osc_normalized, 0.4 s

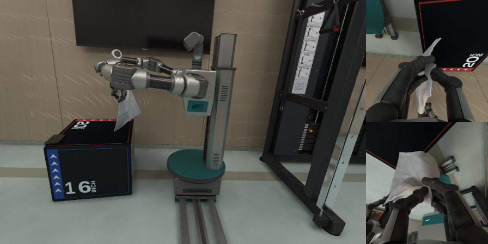R 559 -224 753, -31 19 -93, -52 -86 0, 0, tips 0 -5 145, 23 -1 144, 0 12 149, -23 0 145. L 539 3 697, -1 -42 -91, 100 2 -2, 0, tips 0 8 145, 23 6 144, 0 -10 148, -23 0 144. Base. Camera 203 1261 944, -7 -95 -29, -100 5 6

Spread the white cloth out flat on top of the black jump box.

[-0.012, -0.086, -0.132, -0.020, -0.019, -0.019, 1.00, 0.000, 0.000, 0.000, 0.000, 0.000, 0.000, 0.000, 0.000, 0.000, 0.000, 0.000, 0.000, -0.092, 0.026, 0.174, 0.091, -0.028, 0.169, 1.00, 0.000, 0.000, 0.000, 0.000, 0.000, 0.000, 0.000, 0.000, 0.000, 0.000, 0.000, 0.000, 0.000, 0.000, 0.000]
